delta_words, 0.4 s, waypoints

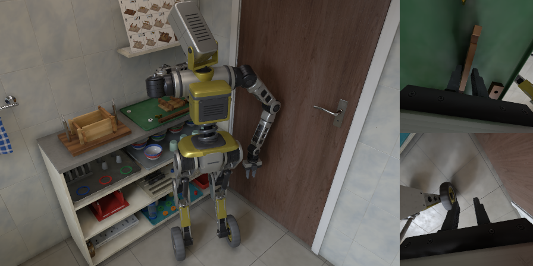R 321 1278 1450, 0 100 0, 96 0 27, 30. L -41 884 1803, 0 100 0, 65 0 -76, 22. Base. Camera 1743, 0 55 84, 100 0 0

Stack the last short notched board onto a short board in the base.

R right 0 L down 6 close 22
